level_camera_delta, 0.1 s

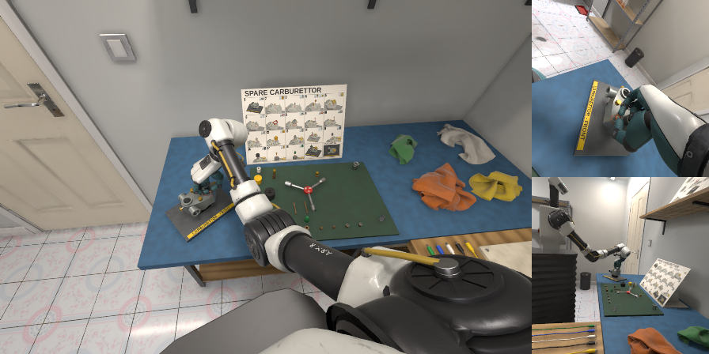R -184 593 440, -1 100 -1, -90 -2 -44, 1, tips 18 34 106, 19 56 108, 7 45 64, -10 42 58, -22 41 52. Base. Head -26 49. Camera 694, 0 76 65, 100 0 0

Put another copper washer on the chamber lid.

R499502500500500500499t500503498i500496498m500500500r500500500l501499501 B500500500 E501500
